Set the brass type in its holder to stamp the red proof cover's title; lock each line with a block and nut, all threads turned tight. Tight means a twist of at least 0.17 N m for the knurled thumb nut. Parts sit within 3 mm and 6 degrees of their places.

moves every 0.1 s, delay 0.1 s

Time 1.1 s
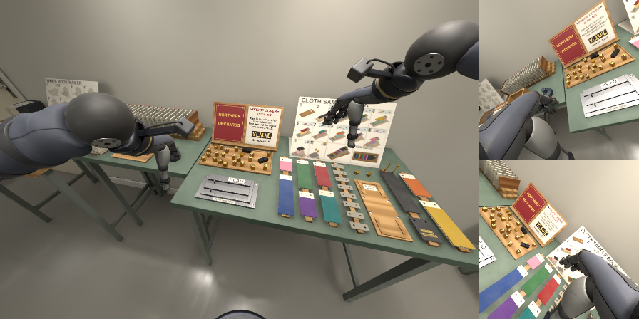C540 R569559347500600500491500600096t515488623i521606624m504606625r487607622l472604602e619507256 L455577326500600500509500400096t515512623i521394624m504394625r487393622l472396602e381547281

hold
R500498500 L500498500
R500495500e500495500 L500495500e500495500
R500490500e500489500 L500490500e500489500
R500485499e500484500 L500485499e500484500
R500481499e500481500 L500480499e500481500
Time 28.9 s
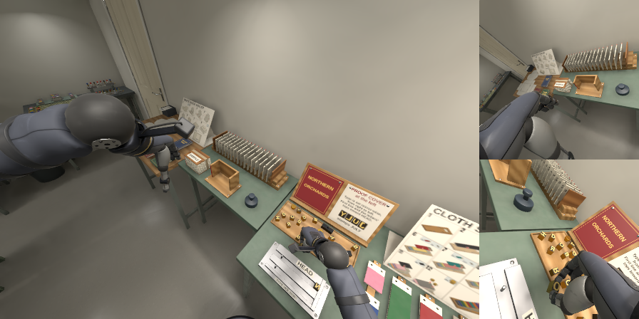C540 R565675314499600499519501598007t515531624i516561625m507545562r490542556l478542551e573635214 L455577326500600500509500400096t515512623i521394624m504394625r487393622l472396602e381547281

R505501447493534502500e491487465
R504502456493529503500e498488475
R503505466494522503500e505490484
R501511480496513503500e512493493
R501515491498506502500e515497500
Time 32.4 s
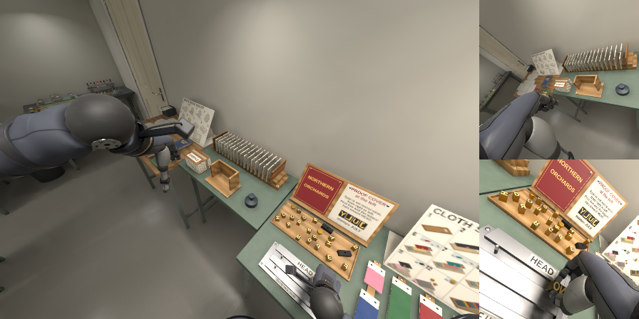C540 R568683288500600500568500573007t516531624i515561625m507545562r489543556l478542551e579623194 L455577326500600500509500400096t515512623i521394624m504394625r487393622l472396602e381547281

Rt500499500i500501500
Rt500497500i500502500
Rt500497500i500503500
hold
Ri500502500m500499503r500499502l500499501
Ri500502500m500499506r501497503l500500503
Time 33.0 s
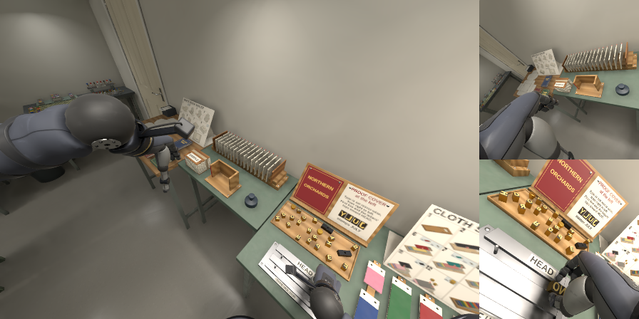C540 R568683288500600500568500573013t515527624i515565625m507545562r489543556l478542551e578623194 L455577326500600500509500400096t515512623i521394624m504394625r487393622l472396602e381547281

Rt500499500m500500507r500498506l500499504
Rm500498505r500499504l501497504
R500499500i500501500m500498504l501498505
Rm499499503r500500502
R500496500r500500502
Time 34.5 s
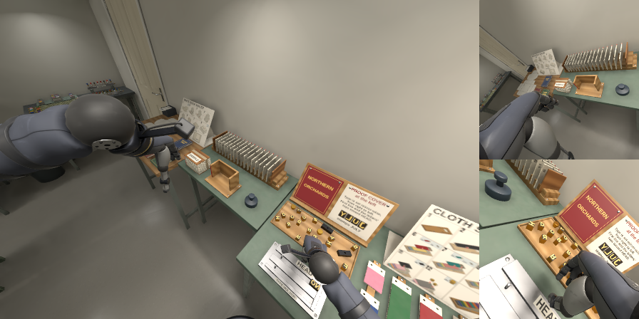C540 R564677313501600500536500593015t515526624i515568625m506543574r490540566l479539560e590629214 L455577326500600500509500400096t515512623i521394624m504394625r487393622l472396602e381547281

R490499559500475501500
R491500554500477501500
R493501545501481500500
R495503532501486500500
R497505516501492501500
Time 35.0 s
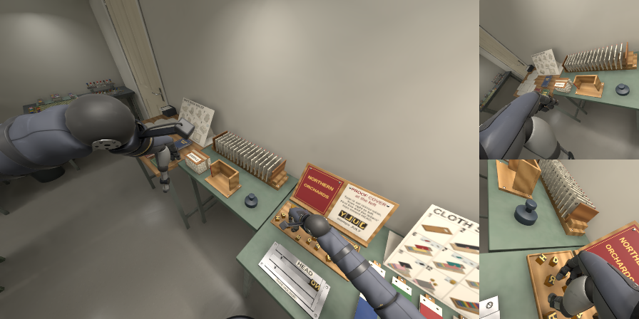C540 R560677342501600500496500600015t515526624i515568625m506543574r490540566l479539560e599628244 L455577326500600500509500400096t515512623i521394624m504394625r487393622l472396602e381547281

R498505505
hold
hold
R500501500
hold
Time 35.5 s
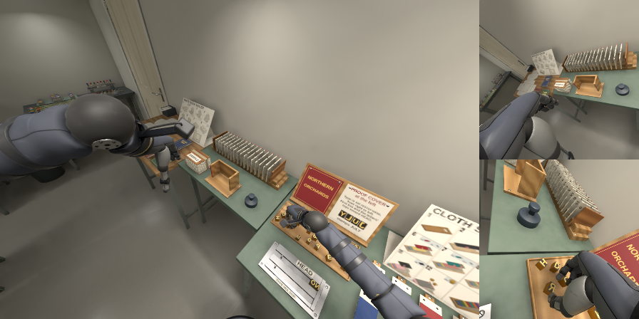C540 R559679345500600501491499600015t515526624i515568625m506543574r490540566l479539560e599627249 L455577326500600500509500400096t515512623i521394624m504394625r487393622l472396602e381548281

R501502501
R501506502499500500500
R500509502
R500511501
R500510500
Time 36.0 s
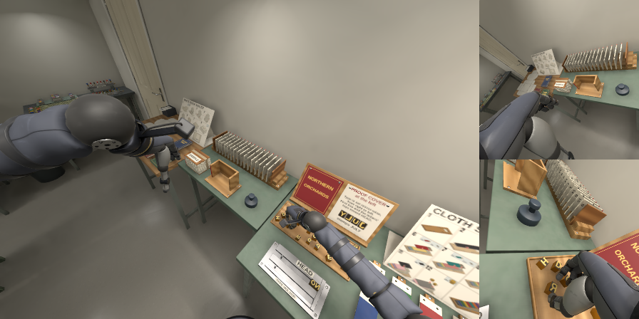C540 R559682345500600500491500600015t515526624i515568625m506543574r490540566l479539560e598627250 L455577326500600500509500400096t515512623i521394624m504394625r487393622l472396602e381547281

R500506499
R500503499t500504500i500496500
hold
Rt500504500i500496500
Rt500504500i500495500
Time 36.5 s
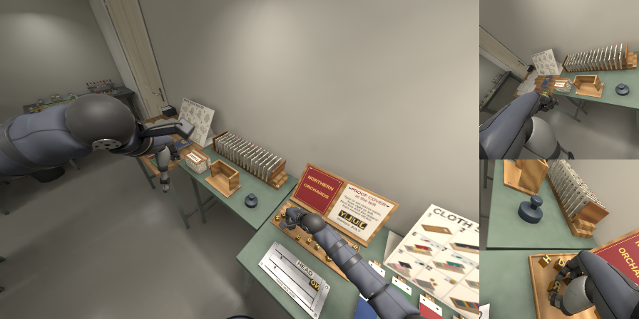C540 R559685345500600500491500600009t516530624i516564625m506543574r490540566l479539560e598628249 L455577326500600500509500400096t515512623i521394624m504394625r487393622l472396602e381547281

hold
Rt500502499i500498499
R500500500t500507498i501494498m500500498r500500498l500500498
Rt501511496i502489496m500500497r500500497
R500497500t501511496m500500497r500500497l501500497
R500492500t501512497i502488497m500500497r500500497
R500486499m500500497r500500497l501501497
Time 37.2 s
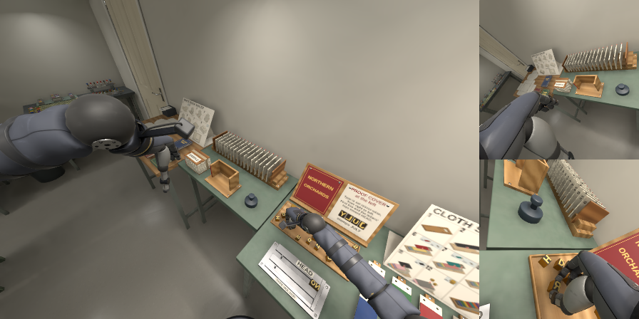C540 R559684345500600500491500600006t515532624i516562625m506544572r490540563l479539557e598628249 L455577326500600500509500400096t515512623i521394624m504394625r487393622l472396602e381548281

R500481497500501500500m500500497r500500497
R501481490500505500500i501488496m500500497r500500497l500500498
R503486479500510500500m500500497r500501497l500500498
R503492466500515500500
R504497453500520500500m500500497r500501498l500501498
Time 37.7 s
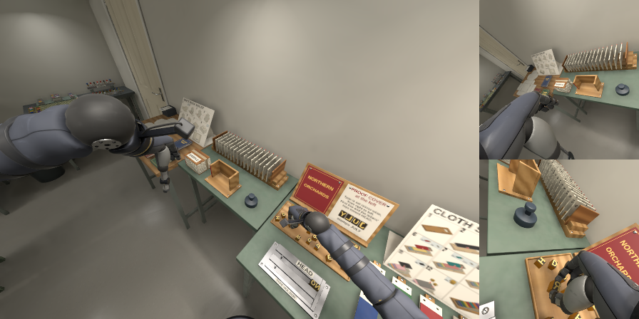C540 R560676340500600500499500600006t515532624i516562625m506544567r490540559l479540554e599628245 L455577326500600500509500400096t515512623i521394624m504394625r487393622l472396602e381547281

R505499446499524500500e485506450
R506500444497526500500e482504450
R506500444496526501500m500501498r500501499l500501499e479501452
R506500445494525502500
R506501449493523503500
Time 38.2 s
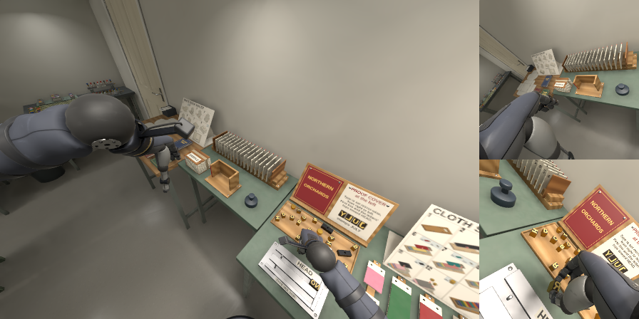C540 R563675312498600497542503591006t515532624i516562625m507544564r490541557l478541552e591630219 L455577326500600500509500400096t515512623i521394624m504394625r487393622l472396602e381548281

R505503458494520503500r499501499
R503507470495514503500
R502512484497507502500
R500513494
R500507499499501500500
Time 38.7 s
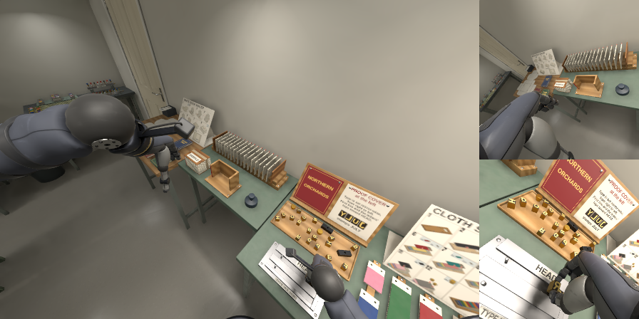C540 R565678292491599490567513573007t515532624i516562625m507545563r490542556l478542551e582627203 L455577326500600500509500400096t515512623i521394624m504394625r487393622l472396602e381548281

hold
hold
hold
R500500500
R500501500500499500500
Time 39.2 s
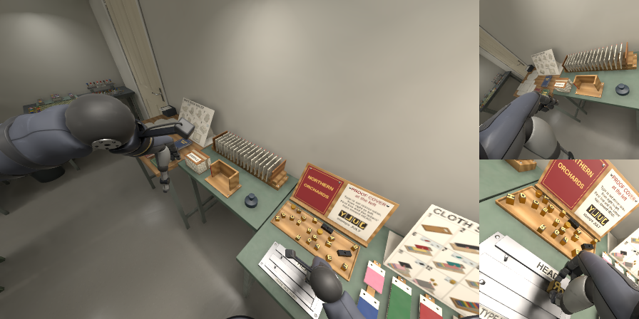C540 R565679292491599489568514572007t515532624i516562625m507545563r490542556l478542551e581628203 L455577326500600500509500400096t515512623i521394624m504394625r487393622l472396602e381547281

R501503501
R501504501
R501504501502500499500e503499500
R500505498505500496500
R499505496507500493500
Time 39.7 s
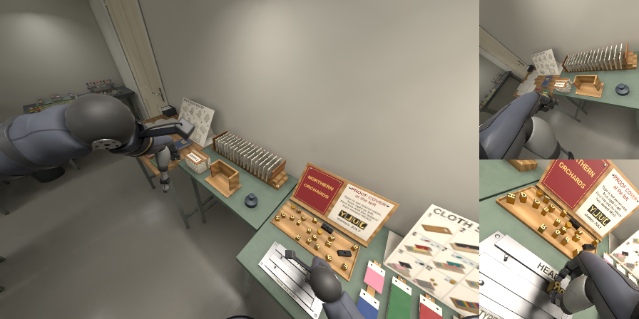C540 R565681292491599490567513573007t515531624i516561625m507545563r490542556l478542551e582627203 L455577326500600500509500400096t515512623i521394624m504394625r487393622l472396602e381547281

R501499501498500501500i501491497r500501500
hold
hold
hold
hold
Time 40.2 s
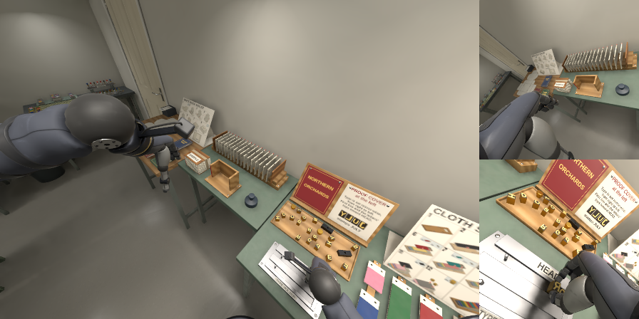C540 R565681292492599491567512573007t515531624i515561625m507545563r490543556l478542551e582627202 L455577326500600500509500400096t515512623i521394624m504394625r487393622l472396602e381547281

hold
R500500500501500500500
R500502499504500497500
R500504498507501495500
R500504497506501495500
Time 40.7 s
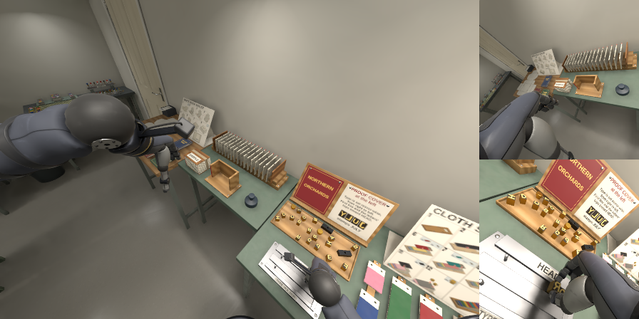C540 R565681292494600493567509573007t515531624i515561625m507545563r490543556l478542551e581627201 L455577326500600500509500400096t515512623i521394624m504394625r487393622l472396602e381547281

R501504496505500496500
hold
hold
hold
hold
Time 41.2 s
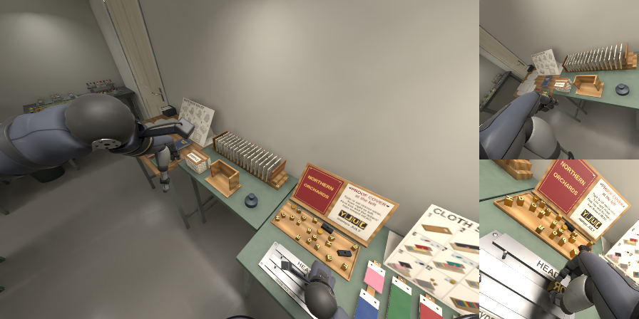C540 R565683291499600501568500573007t515531624i515561625m507545563r490543556l478542551e580625197 L455577326500600500509500400096t515512623i521394624m504394625r487393622l472396602e381547281

Rt501510497i501492498
Rt500503499i500497499
Rt500499500i500501500
Rt500498500i500502500
Rt500498500i500502500
Rt500499500
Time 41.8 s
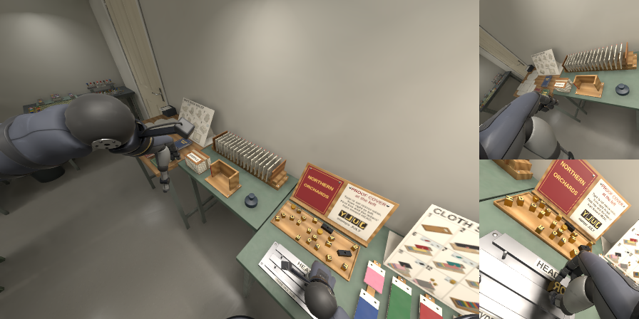C540 R565683291499600501568500573010t515529624i515563625m507545563r490543556l478542551e580625197 L455577326500600500509500400096t515512623i521394624m504394625r487393622l472396602e381547281

hold
R500499500
Rm500500501r500499501l500500501
Rm500499505r500498503l501498503
R501498500r500498503
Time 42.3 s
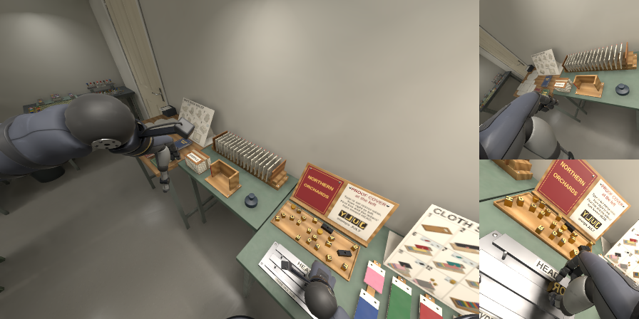C540 R565682291499600501568500573012t515528624i515564625m507545563r490543556l478542551e580625197 L455577326500600500509500400096t515512623i521394624m504394625r487393622l472396602e381547281

R500493499m500499504r500498503
R500490499r500500502l500500502
R500491502500499500500m500500502r500500502l500500503
R501494506500496499500i500501500m500499503r500500502l500500503
R503494516500488499500m500499503r500500502l501499502e524499515
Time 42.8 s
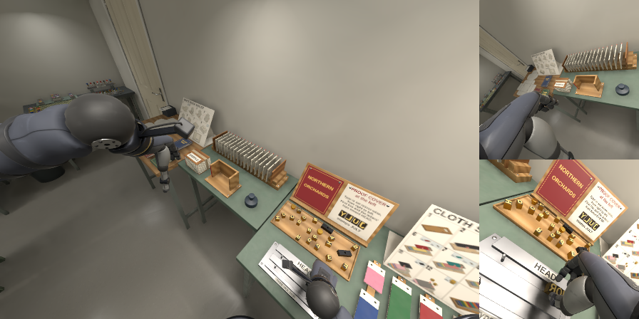C540 R565679291499600501567500574011t515528624i515565625m507543568r490541561l478540555e580625197 L455577326500600500509500400096t515512623i521394624m504394625r487393622l472396602e381547281

R505493527500479500500m500499503r500500502l500500502
R507496540500469500500m500500502r500500502
R509499548500461500500m500501502r500500502l500500502
R509500552500458500500r500500502
R508499552500459501500m499501502r500500502l501500501
